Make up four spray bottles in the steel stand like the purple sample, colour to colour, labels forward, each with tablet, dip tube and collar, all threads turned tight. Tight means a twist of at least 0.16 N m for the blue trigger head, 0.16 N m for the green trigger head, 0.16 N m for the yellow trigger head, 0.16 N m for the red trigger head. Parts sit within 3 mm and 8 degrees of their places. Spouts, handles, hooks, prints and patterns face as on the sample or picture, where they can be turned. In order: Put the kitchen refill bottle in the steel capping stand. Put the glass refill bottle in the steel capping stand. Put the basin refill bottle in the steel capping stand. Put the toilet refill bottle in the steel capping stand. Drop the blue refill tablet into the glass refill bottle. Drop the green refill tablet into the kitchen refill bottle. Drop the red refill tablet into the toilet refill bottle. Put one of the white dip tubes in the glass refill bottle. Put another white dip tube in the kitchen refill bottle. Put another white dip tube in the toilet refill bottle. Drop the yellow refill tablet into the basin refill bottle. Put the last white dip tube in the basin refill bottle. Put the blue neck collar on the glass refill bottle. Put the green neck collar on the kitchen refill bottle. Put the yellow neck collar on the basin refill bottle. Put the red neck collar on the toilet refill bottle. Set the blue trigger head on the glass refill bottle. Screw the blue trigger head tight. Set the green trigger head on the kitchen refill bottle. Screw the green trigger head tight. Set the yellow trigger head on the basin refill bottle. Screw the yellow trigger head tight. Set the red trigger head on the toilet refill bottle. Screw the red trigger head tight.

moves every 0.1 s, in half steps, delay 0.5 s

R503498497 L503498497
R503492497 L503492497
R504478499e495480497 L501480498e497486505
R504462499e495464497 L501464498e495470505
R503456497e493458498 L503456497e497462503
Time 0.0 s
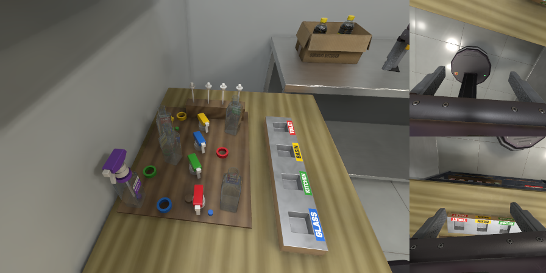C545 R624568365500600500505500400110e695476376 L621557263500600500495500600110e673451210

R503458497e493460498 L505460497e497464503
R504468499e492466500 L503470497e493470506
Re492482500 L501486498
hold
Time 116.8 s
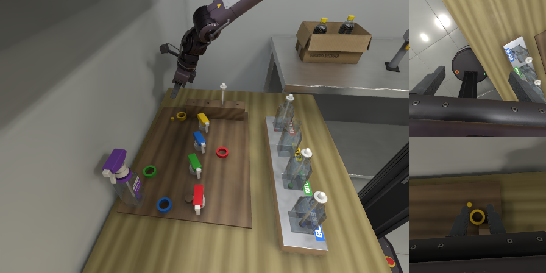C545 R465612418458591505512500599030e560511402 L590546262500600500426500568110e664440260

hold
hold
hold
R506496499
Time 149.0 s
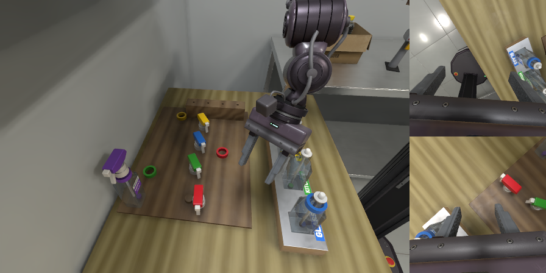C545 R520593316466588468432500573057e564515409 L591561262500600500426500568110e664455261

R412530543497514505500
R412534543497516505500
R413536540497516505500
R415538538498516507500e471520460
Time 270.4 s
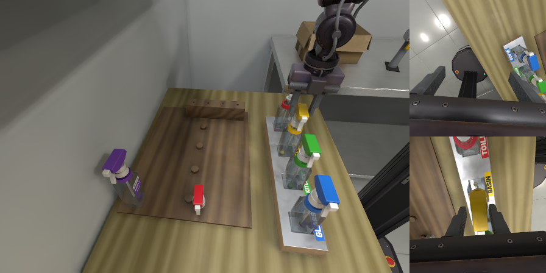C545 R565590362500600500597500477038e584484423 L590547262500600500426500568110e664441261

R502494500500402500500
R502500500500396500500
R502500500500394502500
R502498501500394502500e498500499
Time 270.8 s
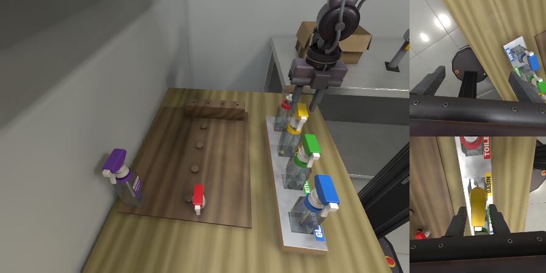C545 R566584362500600500600500498038e587482424 L591547262500600500426500568110e664441261

R504498501500394500500
R504498501500396500500
R504498501500396500500
R504498499500394500500e498500499
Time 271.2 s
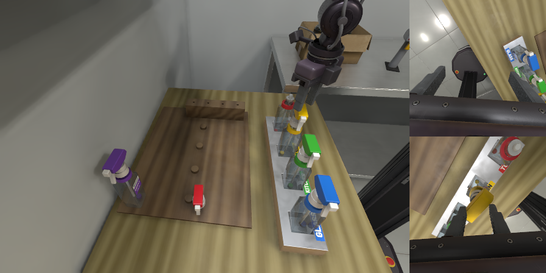C545 R565584362500600500572500569038e586480423 L590547262500600500426500568110e664441261

R502498500498394500500
R502498500498396500500
R504500499500396500500
R504500501500394500500
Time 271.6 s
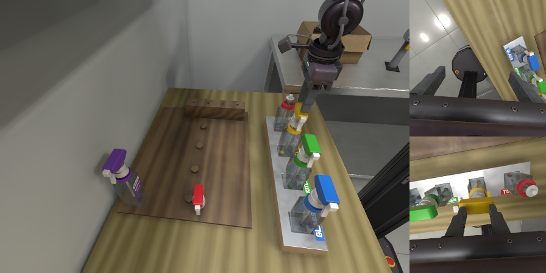C545 R566584362500600500500500600038e586479423 L591547262500600500426500568110e664441261

R502510501500410500500e491504498
R502532500500438500500
R502536500500464500500
R502518501
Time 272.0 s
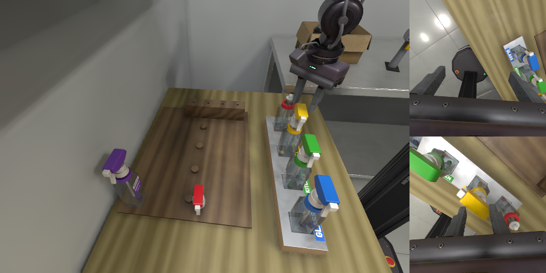C545 R566584362500600500427500569038e586477422 L591547262500600500426500568110e664441261

hold
hold
hold
hold
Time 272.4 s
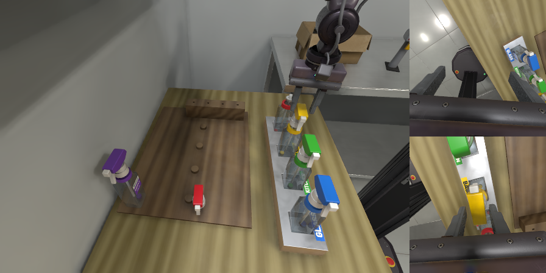C545 R565589362501600500403501524038e583479421 L591547262500600500426500568110e664441261

R502498500500500502462
hold
hold
hold
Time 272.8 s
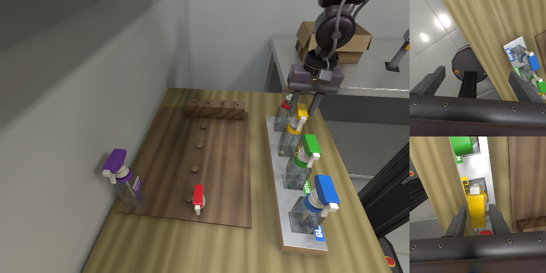C545 R566590362501600500403500524038e583479421 L591547262500600500426500568110e664441261

hold
hold
hold
hold
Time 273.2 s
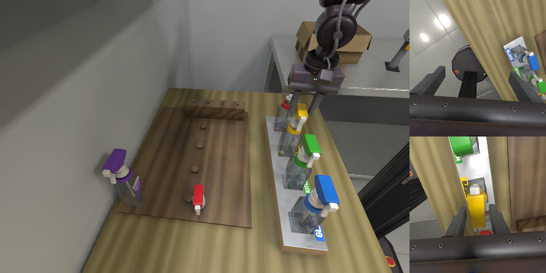C545 R565590362500600500403500524025e583479421 L590547262500600500426500568110e664441261

R502500500500516500500
R502502500500536500500
R504502501500564500500
R504502501498590500500
R504502501498602500500
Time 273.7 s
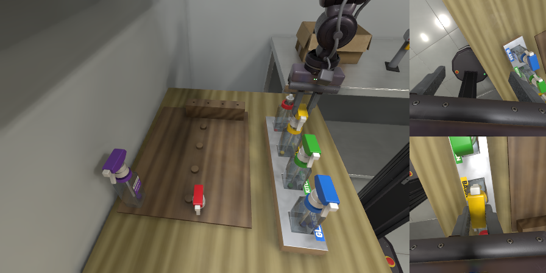C545 R565590362500600500403500524024e583479421 L591547262500600500426500568110e664441261

R502502500500604500500e497514505
R502502500500604500500
R504500499500604500500
R504500501498604500500
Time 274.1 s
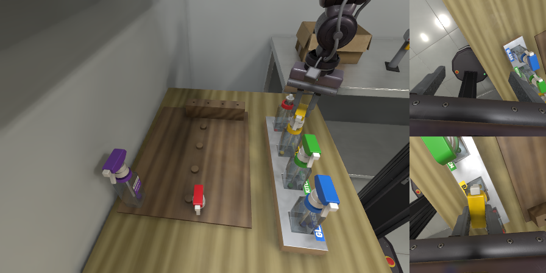C545 R565590362500600500424499565024e583479421 L591547262500600500426500568110e664441261

R504500501498602500500
R504500499500602500500e499512502
R504500499500602500500
R502500500500602500500
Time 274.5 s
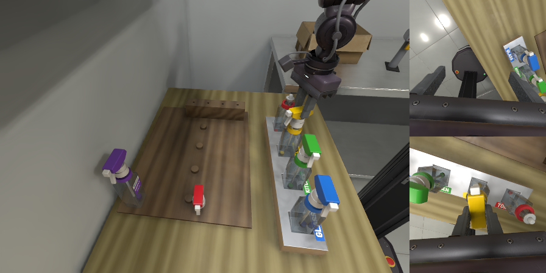C545 R565590362500600501493499600024e583481422 L591547262500600500426500568110e664441261

R502500500500604500500
R502500500500604500500e499510502
R504500499500598502500
R504500499500580502500
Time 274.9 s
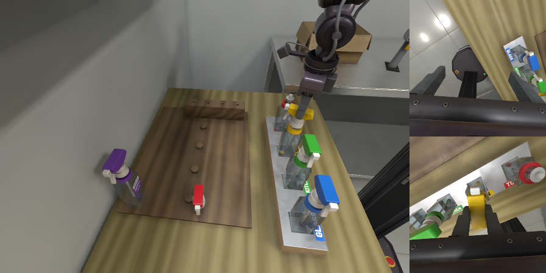C545 R566590362500600500566500575024e583482422 L591547262500600500426500568110e664441261

R502500501500560500500
R502500501500534500500
hold
hold
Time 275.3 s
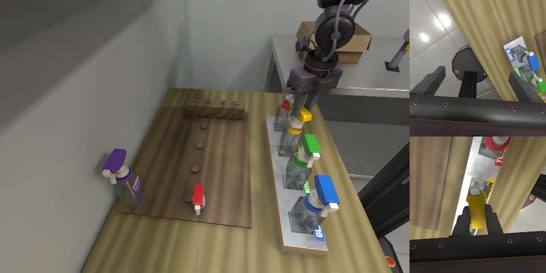C545 R566590362500600500600500507024e583483423 L591547262500600500426500568110e664441261

R502498500500500500514
hold
hold
hold
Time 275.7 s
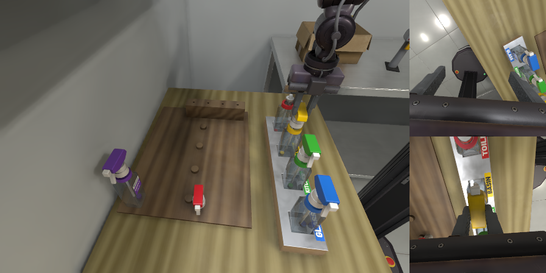C545 R566590362500600500598500478024e584483423 L591547262500600500426500568110e664441261

hold
hold
hold
R504500501
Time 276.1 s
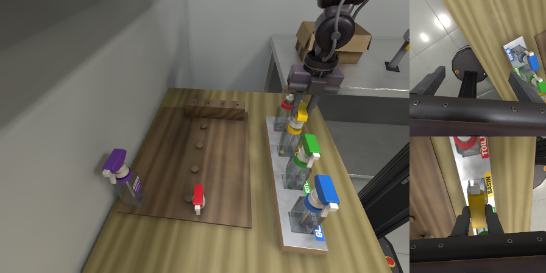C545 R565590362500600500598500478038e584483423 L591547262500600500426500568110e664441261

hold
R504498501
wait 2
R502474501500484500500
R502456501500462500500
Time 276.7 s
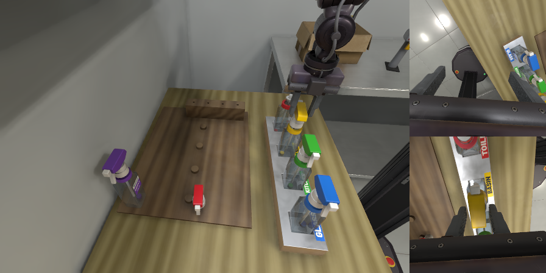C545 R566590362500600500598500478038e584483423 L591547262500600500426500568110e664441261

R504468501500432502500e514498507
R504488499500408502500
R504498499500398500500
R502500500500396500500
R502500501500394500500
R504498501500394500500e498500499
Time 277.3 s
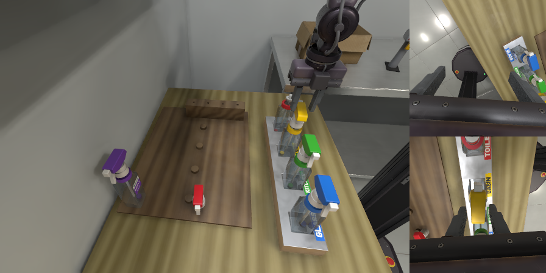C545 R565584362500600500600500499038e587482424 L590547262500600500426500568110e664441261

R504498499500396500500
R504498501500394500500
R502498501500394500500
R502498500500396500500e495498497
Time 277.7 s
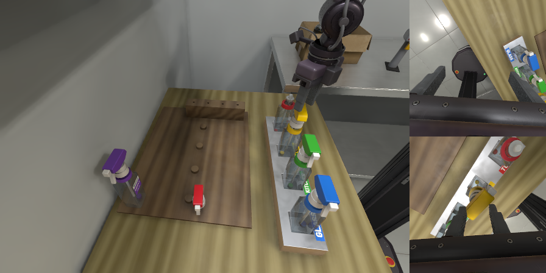C545 R566584362500600500571500570038e587480423 L590547262500600500426500568110e664441261

R502498500498396500500
R502500500498394500500
R504500501500394500500e495500497
R504502499500400500500
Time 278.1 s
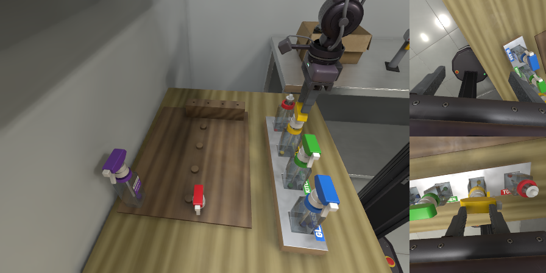C545 R566584362500600500497500600038e586479423 L591547262500600500426500568110e664441261

R504520499500424500500
R502538501500452500500
R502528501500476500500
hold
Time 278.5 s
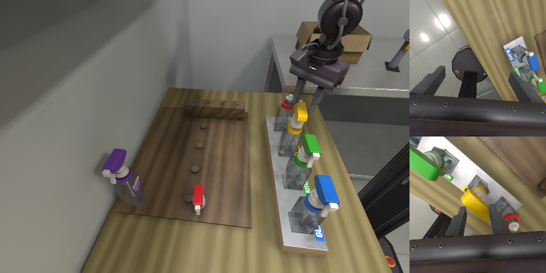C545 R566584362500600500426500567038e586478422 L591547262500600500426500568110e664441261

R504498501
hold
hold
hold
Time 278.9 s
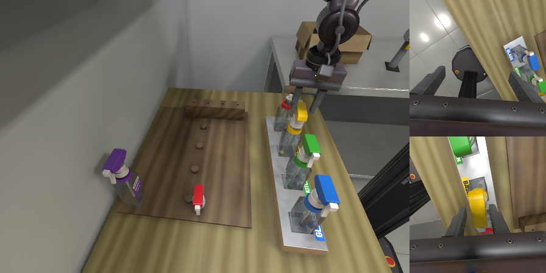C545 R566590362501600500403501523038e583479421 L591547262500600500426500568110e664441261

R502500500500500500462
hold
hold
hold
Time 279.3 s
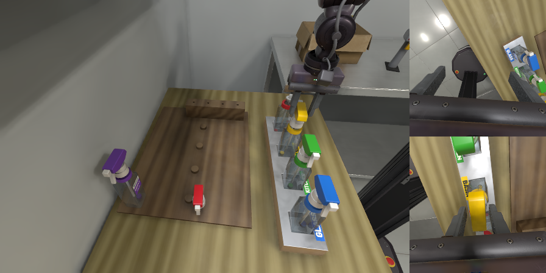C545 R566590362500600500402500522038e583479421 L591547262500600500426500568110e664441261

hold
hold
hold
hold
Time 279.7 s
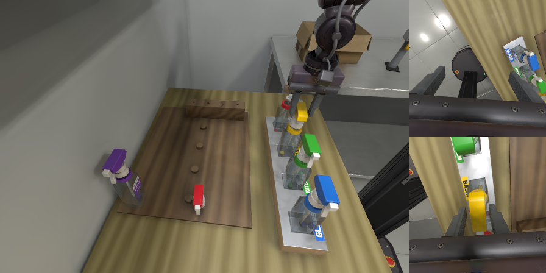C545 R566590362501600500402501522029e583479421 L590547262500600500426500568110e664441261

R502498500500516500500
R502500500500538500500
R502500500500566502500
R504500501500590502500e501510506
R502500501500600502500
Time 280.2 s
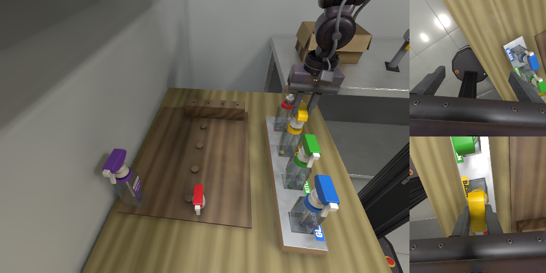C545 R566590362500600500402500522024e583479421 L591547262500600500426500568110e664441261

R502500501500602500500
R502500501500602500500
R504500501502602501500
R504498501502602501500e497512503
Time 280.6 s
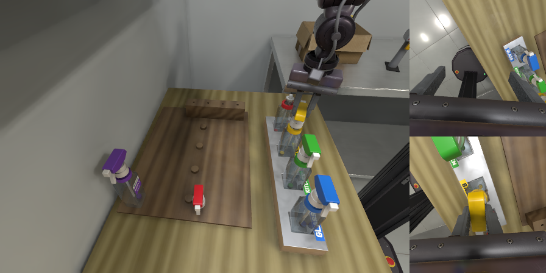C545 R566590362500600500418500557024e583480421 L591547262500600500426500568110e664441261

R502498501500602500500
R502498501500602500500
R502498501502602500500
R504498501502602500500e496514501
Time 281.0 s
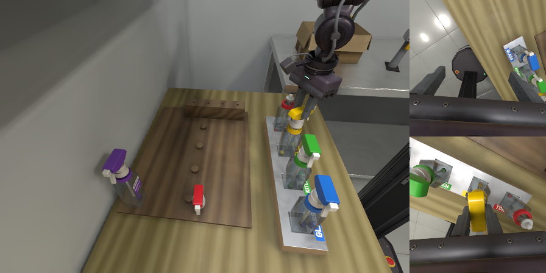C545 R566590362500600500482501598024e583481422 L591547262500600500426500568110e664441261

R504498501502602500500
R504498501502602500500
R504498501502600500500
R504498501500582500500
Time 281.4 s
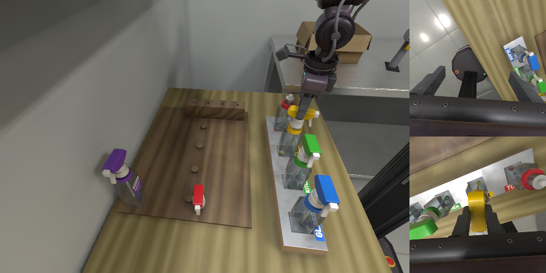C545 R566590362500600499557501582024e584482422 L591547262500600500426500568110e664441261

R504498501500560500500
R502498501502532500500
R502498501501510498500
hold
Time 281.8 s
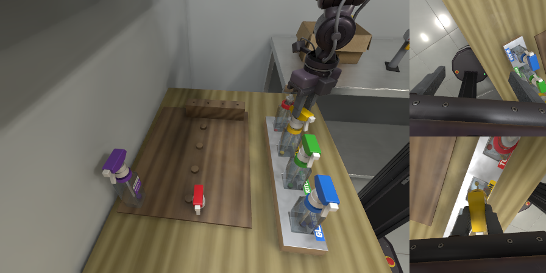C545 R566590362500600500600500508024e584483423 L591547262500600500426500568110e664441261

hold
R504498501500500500514
hold
hold
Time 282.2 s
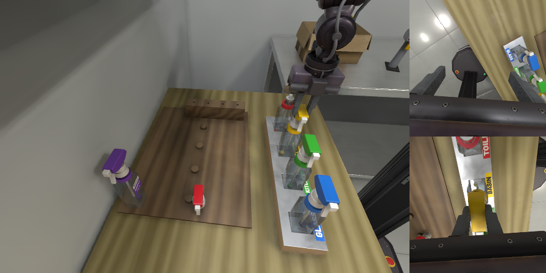C545 R566590362500600500598500480024e584483423 L591547262500600500426500568110e664441261

hold
hold
hold
hold
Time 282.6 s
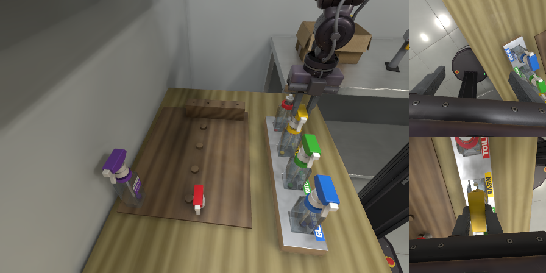C545 R565590362500600499598500480024e584483423 L590547262500600500426500568110e664441261

hold
R504476501500484500500e510504506
R504458501500462500500
R504468501500434502500
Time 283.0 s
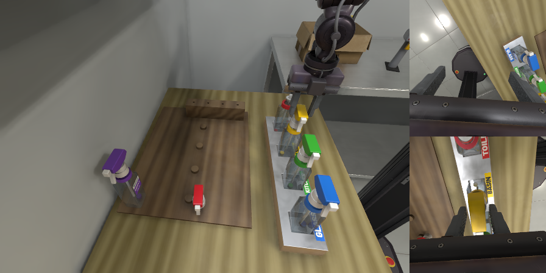C545 R566590362500600500598500480038e584483423 L591547262500600500426500568110e664441261

R504488501500408500500
R502498500500396500500
R500500500500394500500e495500497
R502500500500394500500
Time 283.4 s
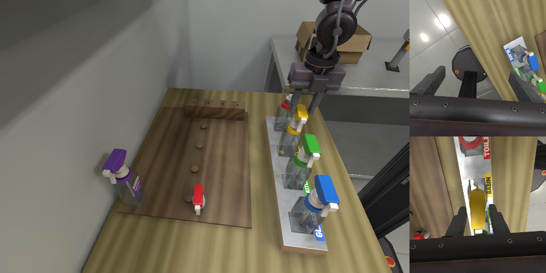C545 R566585362500600500600500501038e587483424 L590547262500600500426500568110e664441261

R504498499500396500500
R504498501500396502500
R504498501500394500500e495498497
R504498499500394500500
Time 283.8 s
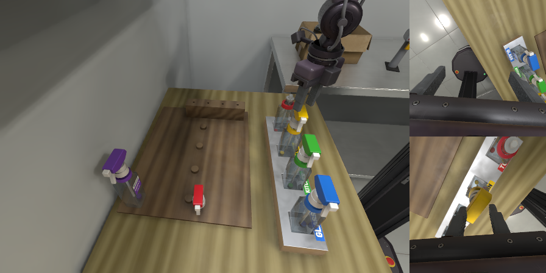C545 R566585362500600500577500564038e587481424 L591547262500600500426500568110e664441261

R504498499498394500500
R502498501498396500500e502498500
R502498501500396500500
R504500501500394500500
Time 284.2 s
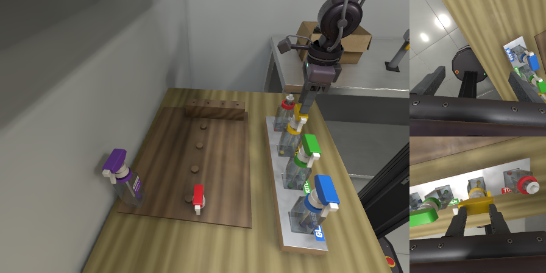C545 R566584362500600500506499600038e586480423 L591547262500600500426500568110e664441261

R504504499500398500500
R504522499500424500500
R502538500500452500500
R502528501500476500500
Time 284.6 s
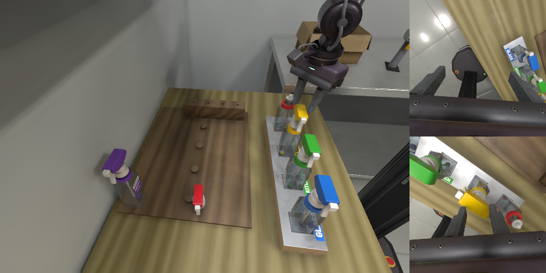C545 R566584362500600500432500573038e586479423 L591547262500600500426500568110e664441261

hold
hold
hold
hold
